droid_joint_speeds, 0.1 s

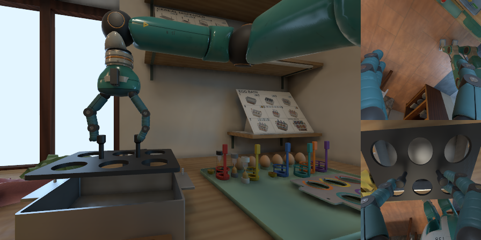R joints 110 70 -75 100 -76 93 2, 499 -212 196, 0 0 -100, -60 -80 0, 83, tips 0 -52 146, 12 48 147, -12 48 147. L joints 125 136 -85 127 -68 105 -71, 246 470 242, 0 0 -100, 0 -100 0, 126, tips 0 75 145, 12 -74 147, -12 -74 147. Torso joints 437. Base. Head -46 0. Camera 166 -65 227, 70 -72 0, -72 -70 0

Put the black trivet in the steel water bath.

[-0.13, 0.00, -0.03, 0.07, -0.09, -0.12, 0.02, 0.46, 0.000, 0.000, 0.000, 0.000, 0.000, 0.000, 0.000, 0.000, 0.000, 0.00, -0.01, 0.00, 0.00, 0.00, 0.00, 0.01, 0.00, 0.000, 0.000, 0.000, 0.000, 0.000, 0.000, 0.000, 0.000, 0.000, 0.000, 0.000, 0.000, 0.00, 0.00, 0.00]
